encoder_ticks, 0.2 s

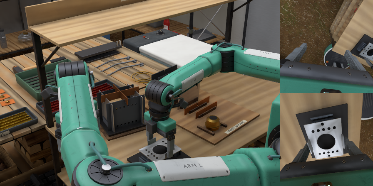R joints 85 13 -90 98 -94 90 12, 519 51 64, -1 0 -100, -96 29 1, 93. L joints 110 58 -98 99 -78 97 -138, 579 349 225, 0 0 -100, 0 -100 0, 110. Torso joints 528. Base. Camera -44 914 820, 53 -71 -47, -81 -59 -2
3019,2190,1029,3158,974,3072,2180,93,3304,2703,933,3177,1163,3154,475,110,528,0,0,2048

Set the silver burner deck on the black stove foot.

3014,2193,1025,3163,962,3063,2182,82,3304,2703,933,3177,1162,3154,475,110,528,0,0,2048
